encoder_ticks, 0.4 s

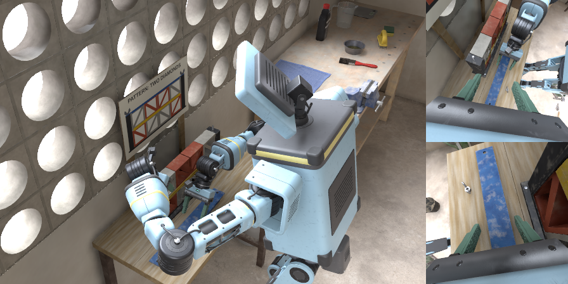R joints 66 9 -82 91 -120 60 -13, 373 135 50, -1 54 -84, 100 0 -1, 74. L joints 103 77 -81 116 -63 72 -44, 402 283 314, 10 -56 -82, -99 -16 0, 68. Torso joints 493. Base. Camera -373 1205 1453, 41 -67 -62, -85 -53 1
2799,2149,1112,3084,686,2728,1903,74,3221,2925,1127,3369,1333,2863,1551,68,493,0,0,2048

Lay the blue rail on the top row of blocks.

2788,2128,1105,3045,680,2711,1889,74,3221,2925,1127,3369,1334,2863,1550,68,493,0,0,2048
